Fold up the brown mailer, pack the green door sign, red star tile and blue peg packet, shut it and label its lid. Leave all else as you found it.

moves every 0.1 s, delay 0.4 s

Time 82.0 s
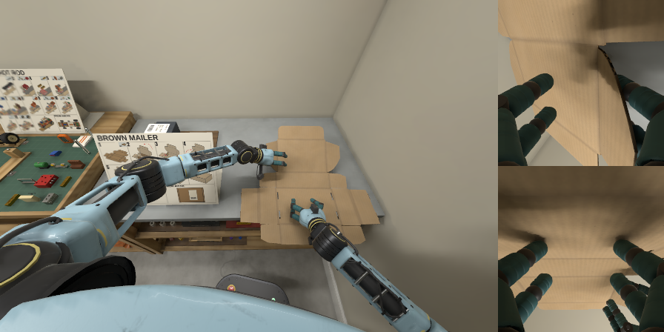C552 R555656321499561580400500499059t518462631i519537631m481538631r481462631e598608215 L533641367571562534430554547050t519533631i519467631m481467631r481536632e434586305

L500489481514517507500r500492499
Rt502502500 L499490480514517507500r500491499
L499490478514517507500
Ri500504500 L499491477514517507500r500491499
Rt501502500 L499492475514517507500r500490499
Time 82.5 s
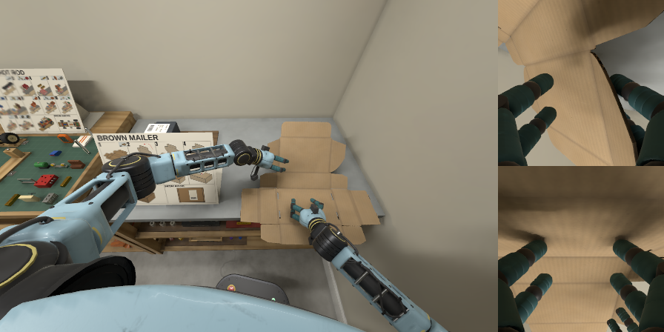C552 R555656321499561580400500499059t519461631i519537631m481538631r481462631e598608215 L532636360572562531440533573050t519533631i519467631m481467631r481536631e429583306

Ri500505500 L499493473515517506500
L499495471515516506500r500490499
Rt501503500 L499496470516516506500
L500499468516515506500
Ri500505500 L499501467516515506500t500501500
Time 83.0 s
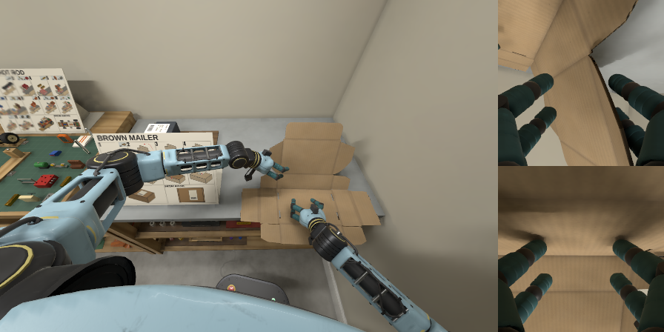C552 R555656321500561579400500499059t519461631i519537631m481538631r481462631e598608215 L531632351572563527458509590050t519533631i519467631m481467631r481535631e423580306

Ri500505500 L499504466516515506500r500495499
Ri500505500 L497507466516515507500
L498511465514513506500r500498500
Rt501502500 L498513465511510505500r500499500
L499516465507506503500
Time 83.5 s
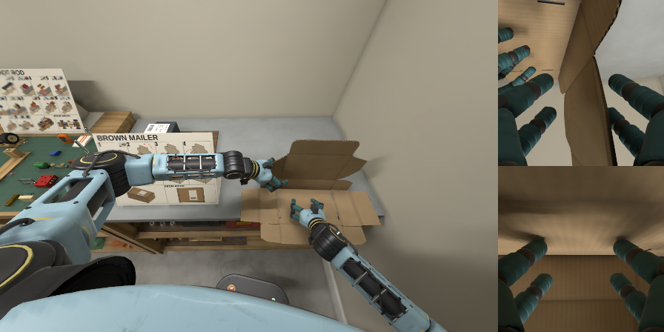C552 R555656321500561579400500500059t519462631i519537631m481538631r481462631e597608215 L529631338573563526480483597050t519533631i519467631m481467631r481530631e417579304

Rt500502500 L500518466r500500501
L501521467r500500501
L501522470
Ri500505500 L500516480r500500499
L500508490t499498501r500501500
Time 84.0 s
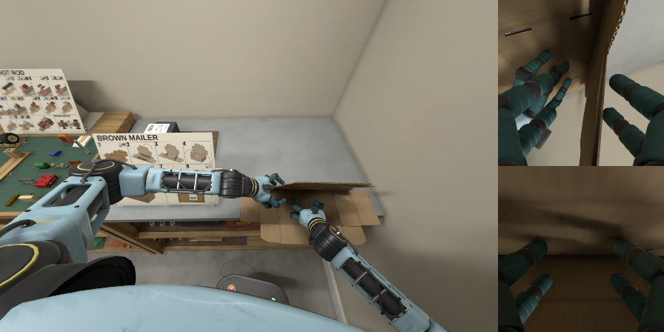C552 R555656321500561579400500500060t519462631i519538631m481538631r481462631e597608215 L528635323572564526499463593050t519533631i519467631m481467631r481530631e414583301

Lr500503500
Rt501502501 Lt499496500
Ri500505501 Lt500495500
L500499500
L500493507t500495500
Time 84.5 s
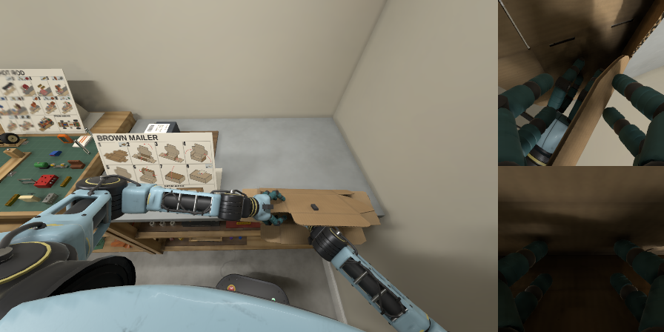C552 R555656321500561579400500500060t518462631i519538631m481538631r481462631e597608215 L528643312572564526500462593053t519536631i519467631m481467631r481531631e414590296

L500486515t500495499
L500482522
L500482526t500497499
L500484528499500500500
Ri500505500 L500486528498499499500t500499500
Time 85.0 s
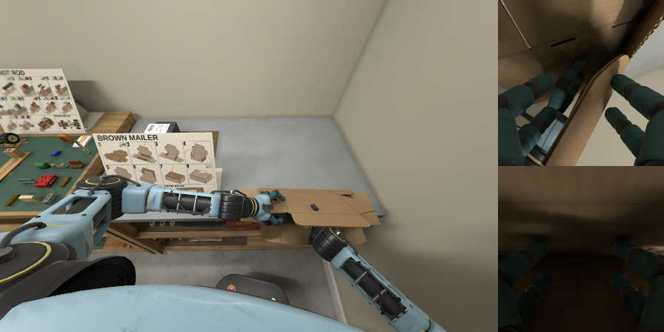C552 R555656321500561579400500500059t518462631i519538631m481538631r481462631e597608215 L528643313572564526500462593051t518534632i519467631m481467631r481533631e414590296

Rt501502500 L501488528494495498500t500501500
L502489529490491496500
L503490530487489495500t500502501
L503492530486487495500
Rt501501500 L504495530485487495500t500502500
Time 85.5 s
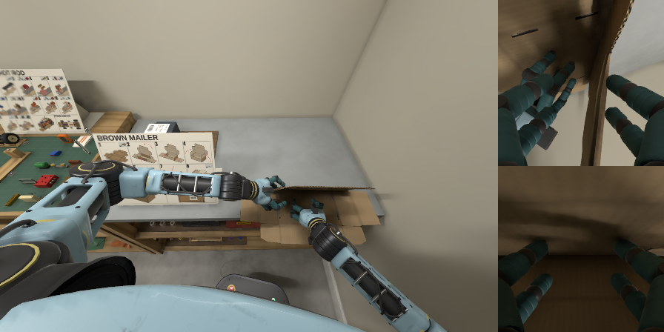C552 R555656321500561579400500500059t518462631i519538631m481538631r481462631e597608215 L528635324573564525500463593047t518530631i519467631m481467631r481533631e414582301

L504497530485486495500
Ri500505500 L503499529485486495500
L503501528485486494500
L503504527485486494500
Rt502501500 L503505525486485494500
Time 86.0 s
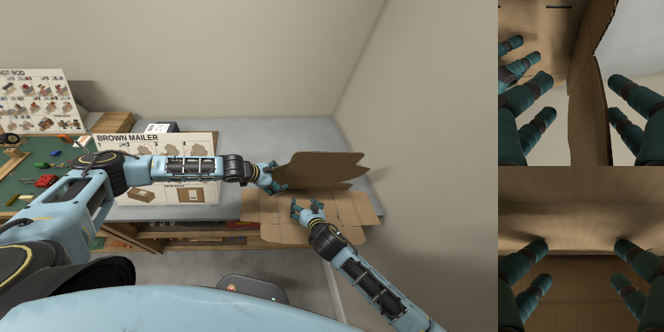C552 R555656321500561579400500500060t518462631i519538631m481538631r481462631e597608215 L529631337573564525482483597049t518532631i519467631m481467631r481533631e417578305

L503507523487485495500
L503507520488485495500
L502504514492490496500
L501502506496495498500
hold
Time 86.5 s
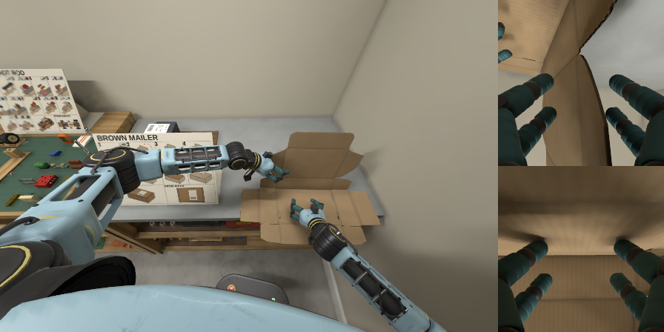C552 R555656321500561579400500500060t518462631i519538631m481538631r481462631e597608215 L531632350573564526461508592050t518533631i519467631m481467631r481533631e423579306

Rt501501500
hold
L497500500
L481501501
L463502503500501500500
